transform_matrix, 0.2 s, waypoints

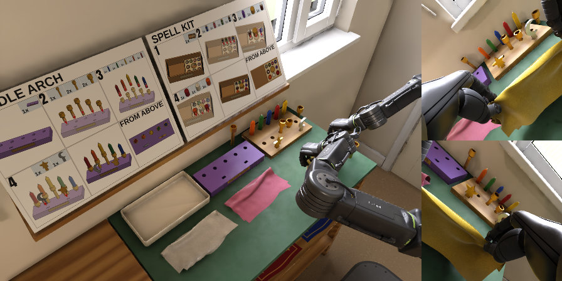R 518 -71 125, 0 0 -100, 100 0 0, 0, tips 14 38 102, 19 47 105, 4 45 104, -11 40 103, -23 43 92. L 512 93 125, 0 0 -100, -100 0 0, 0, tips 15 -34 103, 19 -44 106, 3 -37 105, -11 -38 103, -23 -40 92. Base. Camera 120 905 1091, 53 -45 -72, -65 -76 0
right matrix: 0.002 1.000 -0.005 0.518 1.000 -0.002 -0.003 -0.071 -0.003 -0.005 -1.000 0.125; gripper: 0.000; thumb: 0.014 0.038 0.102; index: 0.019 0.047 0.105; middle: 0.004 0.045 0.104; ring: -0.011 0.040 0.103; little: -0.023 0.043 0.092
left matrix: -0.004 -1.000 0.001 0.512 -1.000 0.004 0.001 0.093 -0.001 -0.001 -1.000 0.125; gripper: 0.000; thumb: 0.015 -0.034 0.103; index: 0.019 -0.044 0.106; middle: 0.003 -0.037 0.105; ring: -0.011 -0.038 0.103; little: -0.023 -0.040 0.092
base: 0.000 0.000 0.000

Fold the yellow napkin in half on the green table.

right matrix: 0.002 1.000 -0.004 0.520 1.000 -0.002 -0.003 -0.072 -0.003 -0.004 -1.000 0.122; thumb: 0.019 0.070 0.079; index: 0.016 0.025 0.093; middle: 0.004 0.035 0.099
left matrix: -0.004 -1.000 0.001 0.515 -1.000 0.004 0.001 0.092 -0.001 -0.001 -1.000 0.123; thumb: 0.019 -0.070 0.079; index: 0.014 -0.016 0.091; middle: 0.004 -0.027 0.098; ring: -0.011 -0.039 0.103; little: -0.023 -0.041 0.092
